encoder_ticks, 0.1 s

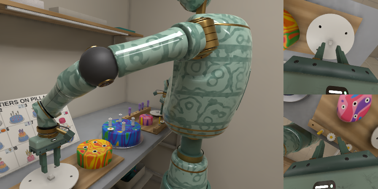R joints -5 83 -53 133 46 -58 53, 187 -335 909, 13 8 -99, 49 -87 -1, 42. L joints 72 45 -106 68 105 -67 28, 487 365 895, 0 0 -100, 27 96 0, 36. Torso joints 472. Base. Camera 55 821 1292, 24 -95 -21, -97 -26 6
1996,2996,1440,3566,2568,1391,2654,42,2867,2558,845,2817,3246,1287,2370,36,472,0,0,2048

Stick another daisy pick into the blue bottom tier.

1992,2946,1432,3511,2549,1399,2631,42,2867,2559,845,2817,3246,1287,2370,36,472,0,0,2048
